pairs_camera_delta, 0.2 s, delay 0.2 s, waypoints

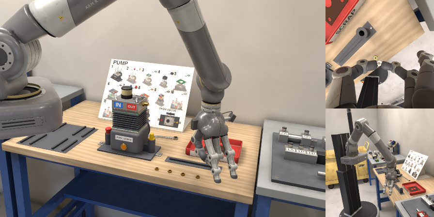R 141 170 1071, -4 94 33, 45 31 -84, 7, tips 0 -18 158, 30 106 170, 0 13 160, -30 106 171. Base. Camera 1354, 4 -94 -33

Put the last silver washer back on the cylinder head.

position x=-47 y=-78 z=+5 rotation rx=+1.7 ry=-40.3 rz=-13.5 grip=-7 thumb thumb_x=+0 thumb_y=+4 thumb_z=-2 index index_x=+0 index_y=-11 index_z=+6 middle middle_x=+0 middle_y=-6 middle_z=-3 ring ring_x=+0 ring_y=-10 ring_z=+5 | base forward=+0 left=+0 turn_left=+0.0
